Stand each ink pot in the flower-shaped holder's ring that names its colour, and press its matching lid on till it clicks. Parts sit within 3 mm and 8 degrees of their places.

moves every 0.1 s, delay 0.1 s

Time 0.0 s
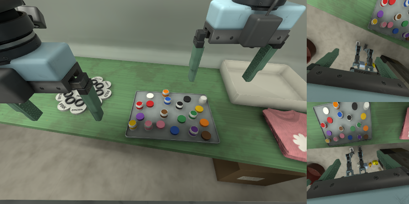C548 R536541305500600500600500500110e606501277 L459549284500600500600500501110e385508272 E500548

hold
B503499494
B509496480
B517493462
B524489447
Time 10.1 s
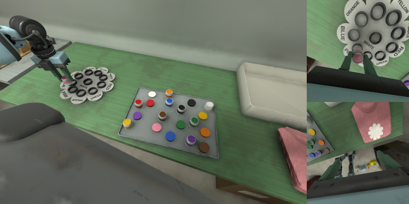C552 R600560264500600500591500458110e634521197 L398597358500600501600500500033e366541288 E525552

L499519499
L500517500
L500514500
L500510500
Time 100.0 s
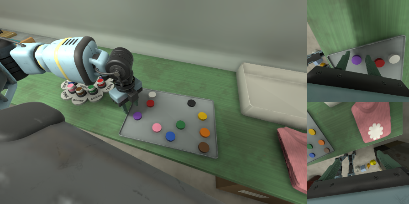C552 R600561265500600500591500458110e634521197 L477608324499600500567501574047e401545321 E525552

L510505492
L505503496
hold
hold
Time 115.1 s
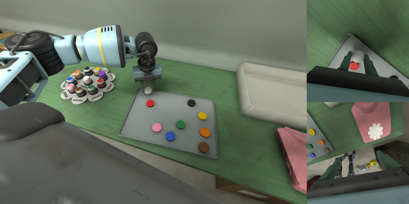C552 R600561265500600500591500458110e634521197 L490608353499600500598501521036e419546327 E525552

L449494512
L448494513e463493485
L448494513
L448494513
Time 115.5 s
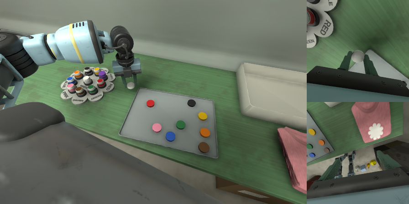C552 R600561264500600500591500458110e634521197 L469605358499600500598501521036e402544321 E525552

L449494513
L448494513
L448494513
L448495513
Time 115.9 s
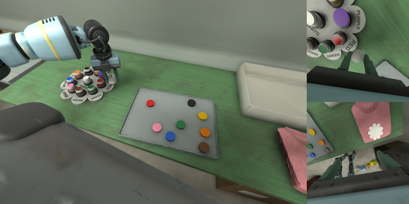C552 R600560264500600500591500458110e634521197 L447602363499600500598501521036e389542313 E525552

L449496513
L452497512
L457499511
L465502509
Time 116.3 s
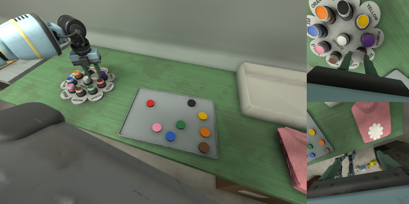C552 R600560264500600500591500458110e634521197 L427600368499600500598501521036e381542306 E525552

L474505507
L483505505
L491503503
L497501501
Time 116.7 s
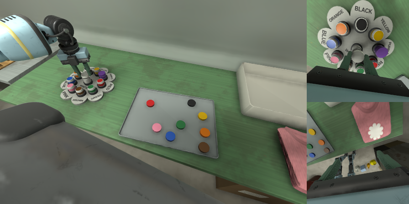C552 R600560264500600500591500458110e634521197 L413601371499600500598501521036e378543304 E525552

Le500496500
hold
hold
hold
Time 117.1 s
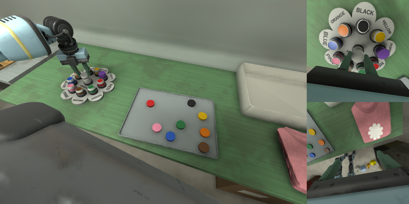C552 R600561265500600500591500458110e634521197 L412602372499600500598501521036e378542304 E525552

hold
L500503500
L501505499
L501508499
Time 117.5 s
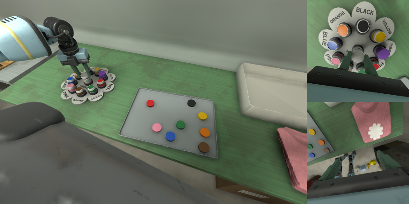C552 R600561265500600500591500458110e634521197 L412603372499600500598501521036e378542304 E525552

L500509500
L500511500
L500514500
L500518500499501500500
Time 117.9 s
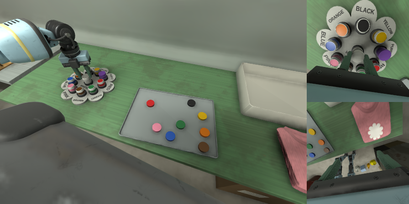C552 R600561265500600500591500458110e634521198 L412605372499600501598501521037e378543304 E525552

L500521500
L500518500
L500520500
hold
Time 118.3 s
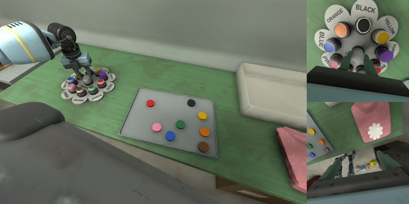C552 R600561265500600500591500458110e634521198 L412607373499600500598501520036e378543305 E525552

hold
L500515500
L500508500
L500503500
L500498500
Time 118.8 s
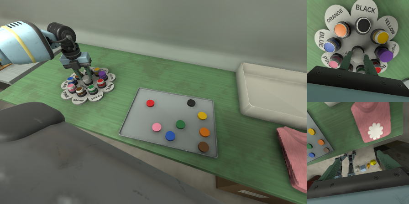C552 R600561265500600500591500458110e634521198 L412607372499600500598501520036e378543305 E525552

L500496500
L500495500
hold
hold
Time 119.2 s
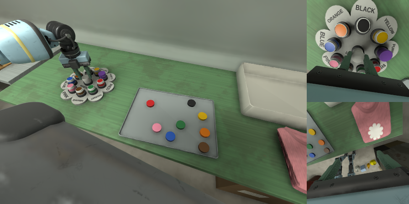C552 R600561265500600500591500458110e634521197 L412606372499600500598501520036e378543304 E525552

hold
L500502500
L500504500
L500505500
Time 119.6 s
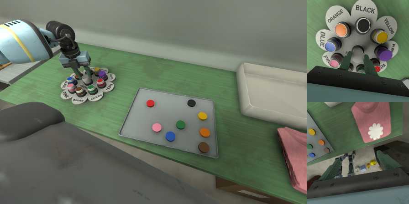C552 R600561265500600500591500458110e634521197 L412606372499600500598501520036e378543304 E525552

L500503500500500500511
hold
hold
L500501500
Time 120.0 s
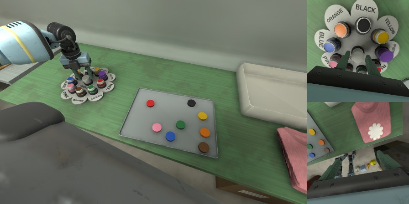C552 R600561265500600500591500458110e634521197 L412607372499600500598501520047e378543304 E525552

L500500500
L501495500
L502489500
L508484497
L517484492
